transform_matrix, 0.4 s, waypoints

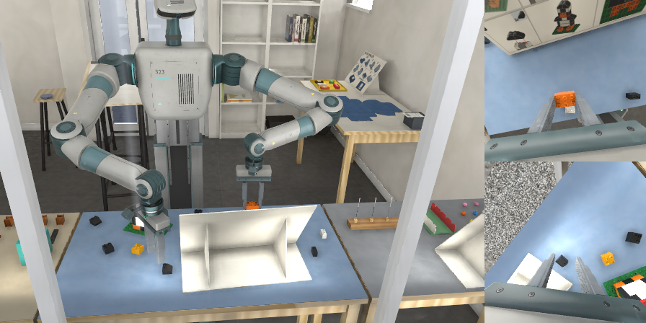R 684 -78 85, 0 0 -100, -86 -51 0, 52. L 425 280 79, 0 1 -100, -11 -99 -1, 47. Base. Camera 1714 18 934, -88 15 -45, 15 99 3
right matrix: 0.511 -0.860 -0.005 0.684 -0.860 -0.511 -0.001 -0.078 -0.001 0.005 -1.000 0.085; gripper: 0.052
left matrix: 0.994 -0.109 0.004 0.425 -0.109 -0.994 0.007 0.280 0.004 -0.007 -1.000 0.079; gripper: 0.047
base: 0.000 0.000 0.000

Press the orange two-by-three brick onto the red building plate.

right matrix: 0.511 -0.860 -0.004 0.684 -0.860 -0.511 -0.001 -0.078 -0.001 0.004 -1.000 0.085
left matrix: 0.954 0.301 0.004 0.427 0.301 -0.954 -0.003 0.122 0.002 0.004 -1.000 0.110; gripper: 0.037
